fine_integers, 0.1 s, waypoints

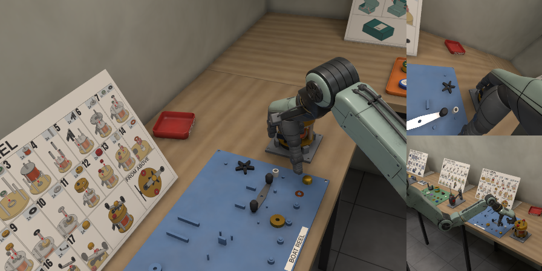R 742 22 61, 0 0 -100, 98 -20 0, 82, tips 20 -13 147, 19 124 149, 8 52 90, -13 48 80. Base. Camera 185 474 635, 73 -33 -60, -47 -88 -8
74246,2170,6137,24348,19813,-12,8181,1957,-1308,14729,1946,12354,14887,802,5214,8971,-1329,4839,7980,0,0,0

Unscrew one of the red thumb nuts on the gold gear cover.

74253,2167,9050,24349,19813,-13,6723,1959,-46,14845,1947,11556,15003,800,5215,8984,-1328,4846,7933,20,0,10
